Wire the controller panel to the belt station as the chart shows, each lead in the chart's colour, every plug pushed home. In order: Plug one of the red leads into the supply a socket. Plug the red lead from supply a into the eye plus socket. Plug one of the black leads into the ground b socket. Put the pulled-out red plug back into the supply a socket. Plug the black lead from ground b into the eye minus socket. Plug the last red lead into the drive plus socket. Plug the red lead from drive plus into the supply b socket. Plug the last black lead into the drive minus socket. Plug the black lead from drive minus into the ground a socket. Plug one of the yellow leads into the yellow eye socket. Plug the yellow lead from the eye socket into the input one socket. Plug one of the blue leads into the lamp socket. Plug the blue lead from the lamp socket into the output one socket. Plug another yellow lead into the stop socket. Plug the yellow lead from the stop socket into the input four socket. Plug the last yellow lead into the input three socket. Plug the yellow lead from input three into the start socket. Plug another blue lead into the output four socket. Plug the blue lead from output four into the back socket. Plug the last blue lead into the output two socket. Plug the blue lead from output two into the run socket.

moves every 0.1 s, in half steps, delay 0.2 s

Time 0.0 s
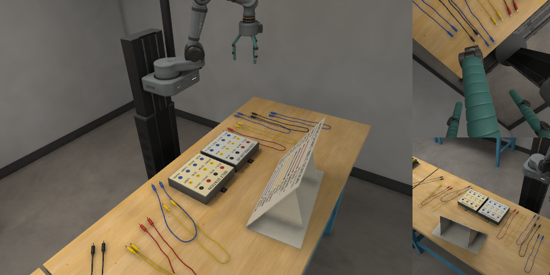C534 R551631633500600500441500419128e494545628

hold
R500506500
R500518500e500518500
R500534500e500536500
R500546500e500544500
R500552500e502542501
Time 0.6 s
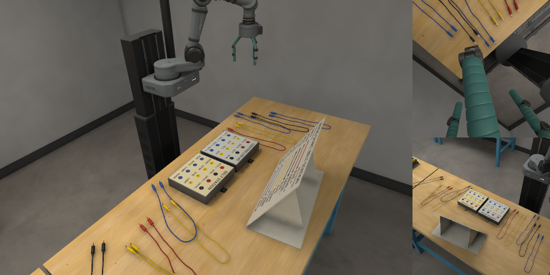C534 R551635633500600500441500419128e494549628

R500544500e502540501
R500540500e500540500
R500540500e500540500
R500536500e498540499
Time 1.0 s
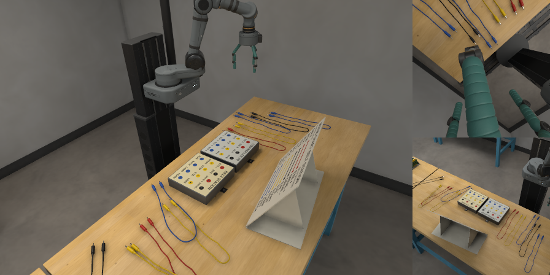C534 R551645633500600500441500419128e494556628

R500524500e497538498
R500510500
hold
hold
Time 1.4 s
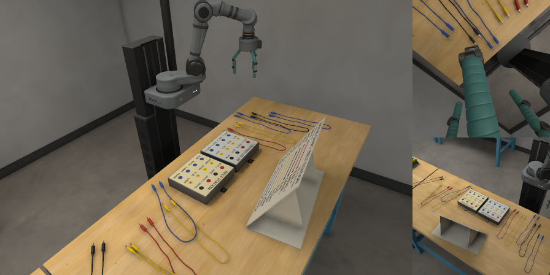C534 R551651633500600500441500420128e493566628

hold
hold
hold
R502500494498500499500
R506502483495502497500
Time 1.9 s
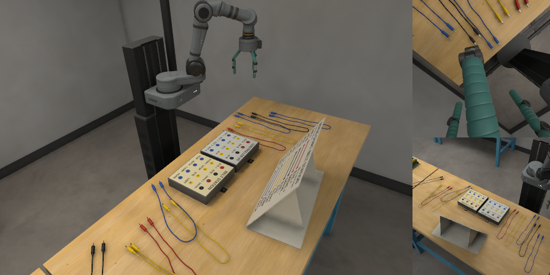C534 R551651633500600500441500419128e494565628

R513502465491502492500
R518502450486504488500e491498485
R521502435483504486500e489498476
R527500422480504482500e485498476
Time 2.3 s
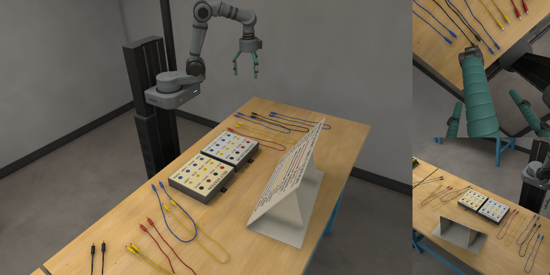C534 R553651627504600495440498420128e493565628

R535494413479504477500e481498474
R540488409477502473500e476496470
R542482406477500469500e471496467
R546476408477498466500e467496462
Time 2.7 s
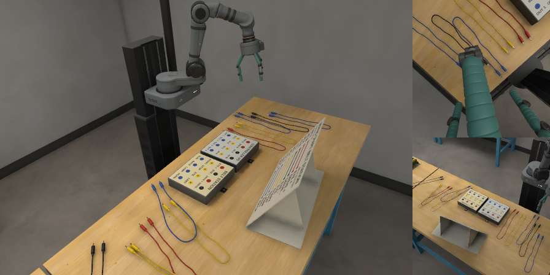C534 R560651607520595477437495423128e489565621

R547468414479492463500e462498459
R546464430483488460500e456498457
R542464451488482459500e452498457
R536464481497476460500e447500456
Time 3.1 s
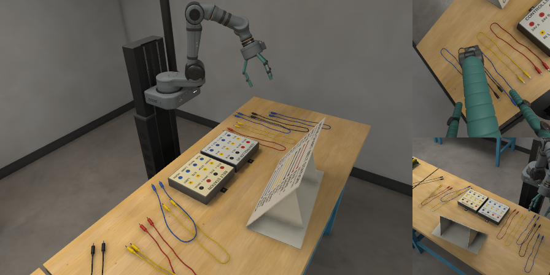C534 R570644589546582465440500420128e481564612

R530468520507470464500e449502457
R524472566517464466500e452502459
R519474617532460469500e461502465
R509466661544454473500
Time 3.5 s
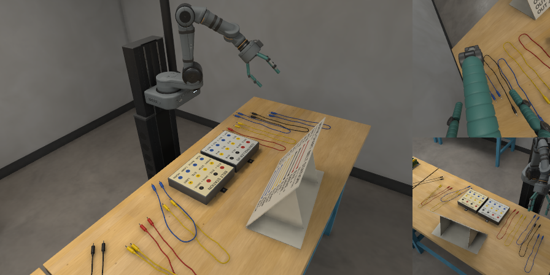C534 R578638592573566481460518410128e470564603

R498454683546450480500e481500474
R495444666538446482500e498498477
R499442623520442484500e515498484
R508450565498442482500e528498490
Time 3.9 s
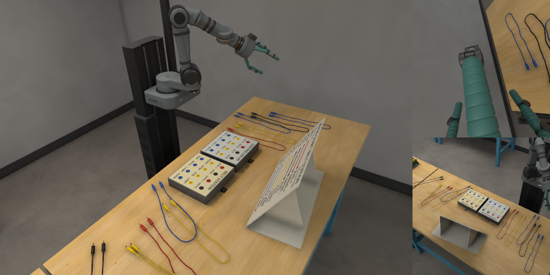C534 R578628628581551527498549413128e466564598

R505474515478442483500e535498490
R497500472467446488500e540500486
R483530439461450498500e542504480
R466554413458454506500e541506474
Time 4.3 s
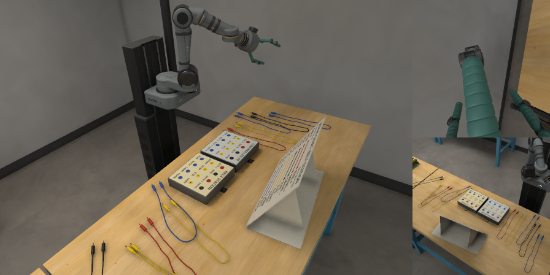C534 R579622633569549553540535415128e473564596

R448570392457460515500
R433578373456466524500
R419576357457470529500
R409570350461476534500
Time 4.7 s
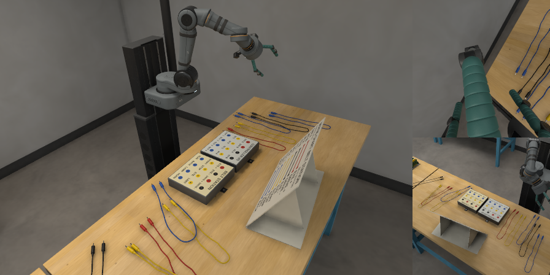C534 R570633614549569553561516423128e478565591

R401560347463480538500
R395546353466484538500
R396532363469490537500
R403520377474492533500
